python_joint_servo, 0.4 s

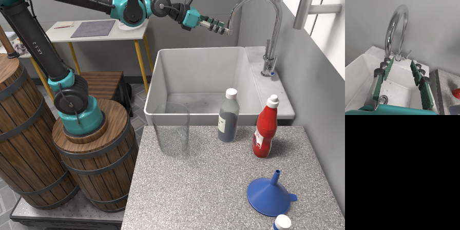R joints -19 -8 113 -14 26 16, 815 139 567, 88 19 -43, 21 -98 0, 50. Camera 724 -780 961, -11 73 -68, 99 8 -7
arm.servo_j([-0.332, -0.140, 1.969, -0.246, 0.458, 0.271])
arm.gripper.move(0.050)

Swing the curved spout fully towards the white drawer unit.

arm.servo_j([-0.446, -0.056, 2.006, -0.453, 0.492, 0.504])
